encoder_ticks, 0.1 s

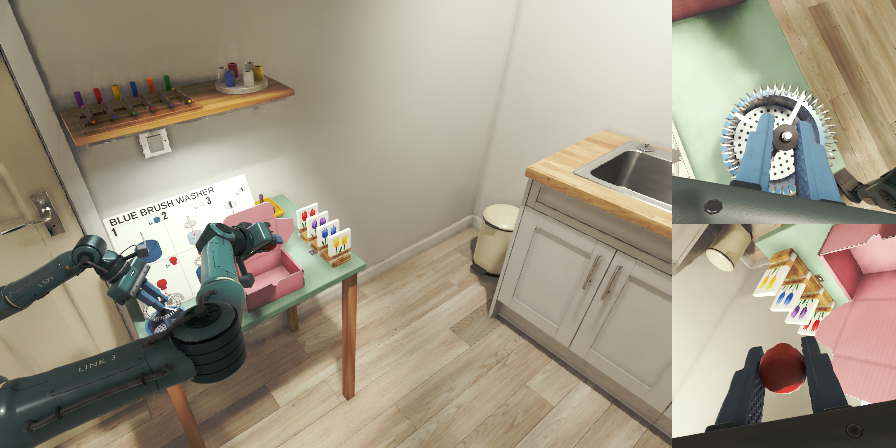R joints 91 29 -102 85 -139 48 -154, 680 -104 278, 80 13 -59, -53 63 -57, 28. L joints 17 23 -25 112 -139 82 -16, 462 98 129, 35 -46 -82, -78 -62 1, 17. Torso joints 483. Base. Camera 154 -716 900, 64 50 -58, 61 -79 -1
3081,2379,893,3012,463,2599,292,28,2243,2307,1761,3318,467,2977,1870,17,483,0,0,2048

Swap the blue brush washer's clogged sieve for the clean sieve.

3081,2379,893,3012,463,2600,293,18,2243,2307,1761,3318,467,2977,1870,34,483,0,0,2048
